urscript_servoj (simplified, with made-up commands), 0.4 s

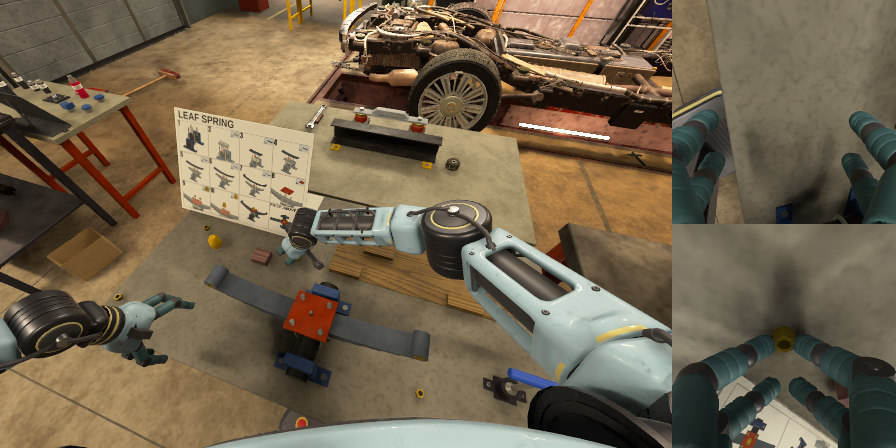R joints 69 0 -107 58 67 -45 -57, 542 78 19, 31 24 -92, -62 79 0, 12, tips 18 -14 131, 19 14 131, -19 11 129, -19 -11 130. L joints 37 101 -74 133 -112 41 16, 323 336 97, 22 -17 -96, 88 -39 27, 94, tips 18 55 131, 19 -55 131, -19 -55 131, -19 55 132. Torso joints 775. Base. Head -6 52. Camera 128 -5 665, 62 -6 -79, -10 -100 0
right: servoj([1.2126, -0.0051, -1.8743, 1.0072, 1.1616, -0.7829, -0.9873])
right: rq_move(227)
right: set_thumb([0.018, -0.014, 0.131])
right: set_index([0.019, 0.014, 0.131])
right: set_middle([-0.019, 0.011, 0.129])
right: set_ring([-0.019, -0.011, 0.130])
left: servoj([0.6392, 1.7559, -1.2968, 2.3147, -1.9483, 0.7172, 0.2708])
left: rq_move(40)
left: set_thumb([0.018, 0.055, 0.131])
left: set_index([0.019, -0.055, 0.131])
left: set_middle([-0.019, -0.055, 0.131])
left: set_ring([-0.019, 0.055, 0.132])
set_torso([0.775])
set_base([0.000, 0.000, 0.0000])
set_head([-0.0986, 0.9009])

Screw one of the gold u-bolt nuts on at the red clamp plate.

right: servoj([1.2548, 0.0285, -1.8639, 1.0885, 1.1694, -0.8238, -0.9879])
right: rq_move(255)
right: set_thumb([0.018, -0.012, 0.130])
right: set_index([0.019, 0.009, 0.129])
right: set_middle([-0.019, 0.010, 0.129])
right: set_ring([-0.019, -0.009, 0.128])
left: rq_move(39)
left: set_index([0.019, -0.056, 0.131])
left: set_ring([-0.019, 0.056, 0.131])
set_base([0.000, 0.000, -0.0001])
set_head([-0.1012, 0.9006])
